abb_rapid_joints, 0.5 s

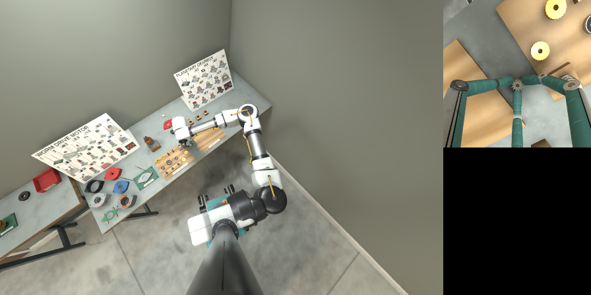R joints 94 16 -104 101 87 -76 40, 543 60 13, 0 0 -100, 69 73 0, 16, tips 0 -14 200, 13 7 199, -12 7 200. Torso joints 314. Base. Camera 87 -23 1013, 34 -12 -93, -33 -94 0
MoveAbsJ [93.6,15.6,-104.3,101.5,86.8,-76.2,39.8], vmax, fine, tool0;
g_MoveTo 15.7;
Set_thumb [0.0,-13.6,199.7];
Set_index [12.8,7.5,199.1];
Set_middle [-12.2,7.4,199.5];
Set_torso [313.9];
Set_base [0.0,0.0,0.0];

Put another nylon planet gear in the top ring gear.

MoveAbsJ [95.1,18.6,-103.3,102.8,88.3,-77.3,37.3], vmax, fine, tool0;
g_MoveTo 0.7;
Set_thumb [0.0,-9.1,198.3];
Set_index [7.9,3.7,197.7];
Set_middle [-6.8,3.6,197.4];
Set_base [0.1,0.0,0.0];
